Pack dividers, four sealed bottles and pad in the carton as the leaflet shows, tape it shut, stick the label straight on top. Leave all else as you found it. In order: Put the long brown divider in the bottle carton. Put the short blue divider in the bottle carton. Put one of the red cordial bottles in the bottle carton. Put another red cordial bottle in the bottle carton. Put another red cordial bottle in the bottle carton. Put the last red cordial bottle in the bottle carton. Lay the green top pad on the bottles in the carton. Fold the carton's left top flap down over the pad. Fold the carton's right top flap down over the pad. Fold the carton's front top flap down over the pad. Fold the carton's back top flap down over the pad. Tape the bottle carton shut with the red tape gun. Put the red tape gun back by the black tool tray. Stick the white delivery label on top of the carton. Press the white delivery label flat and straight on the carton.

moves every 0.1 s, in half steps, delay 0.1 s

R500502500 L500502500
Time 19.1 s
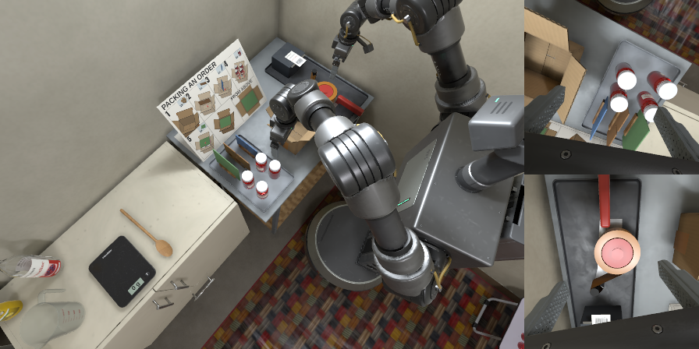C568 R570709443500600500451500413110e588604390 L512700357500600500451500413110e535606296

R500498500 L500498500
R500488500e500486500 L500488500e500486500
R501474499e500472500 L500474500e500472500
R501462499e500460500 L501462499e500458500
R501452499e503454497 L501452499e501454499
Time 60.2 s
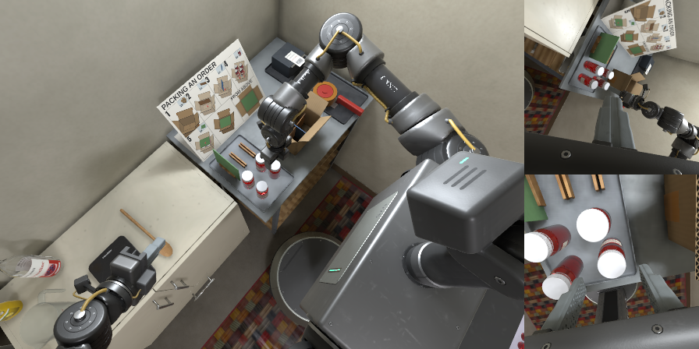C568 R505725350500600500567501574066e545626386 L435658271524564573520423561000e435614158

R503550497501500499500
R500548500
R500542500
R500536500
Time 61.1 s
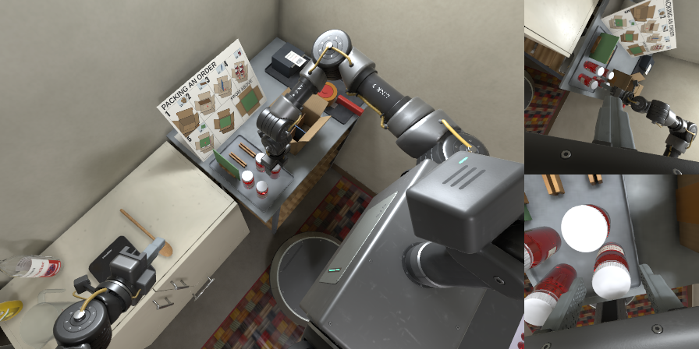C568 R506738349500600500567500574066e543636385 L435658271524564573520423561000e435614158

hold
R500502500500500500493
hold
R501502501500500500493
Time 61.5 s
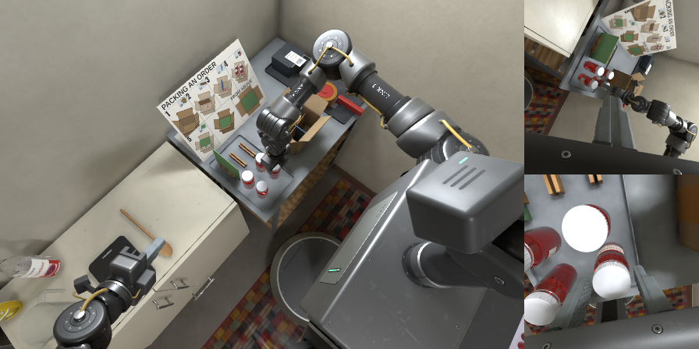C568 R506737349500600500567500574053e543636385 L435658271524564573520423561000e435614158

hold
R500502500500500500493
hold
R500502500500500500493
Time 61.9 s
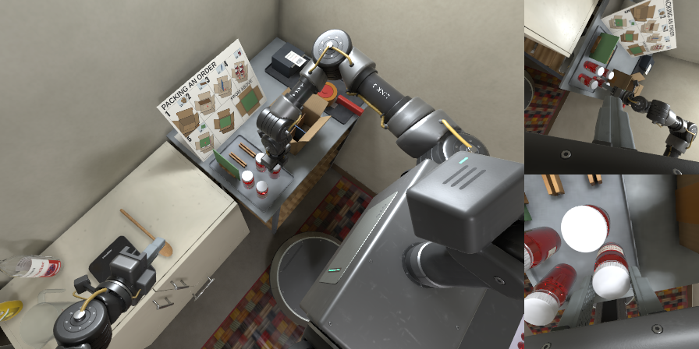C568 R506737350501600500567499574041e543636385 L435658271524564573520423561000e435614158

hold
R500502500499500501493
hold
hold
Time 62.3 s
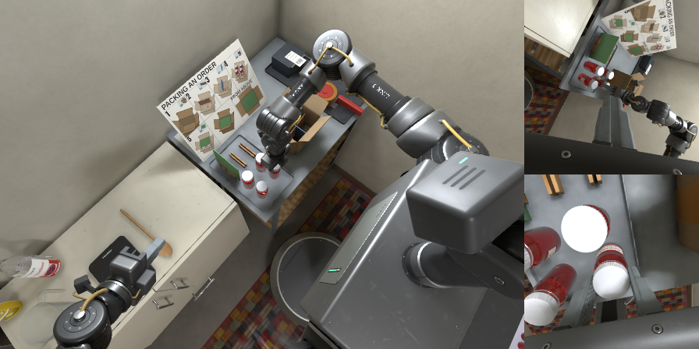C568 R506737350501600500567499574040e543636385 L435658271524564573520423561000e435614158

hold
hold
hold
R499470499
R500436500
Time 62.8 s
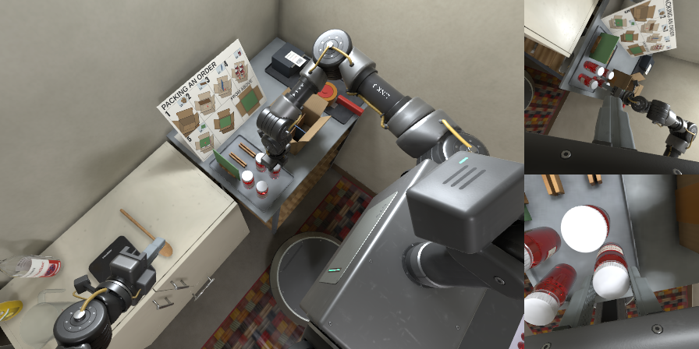C568 R506737350500600500567500574040e543636385 L435658271524564573520423561000e435614158

R500408500
R503396500
R501390499e516412496
R500392500e519410494
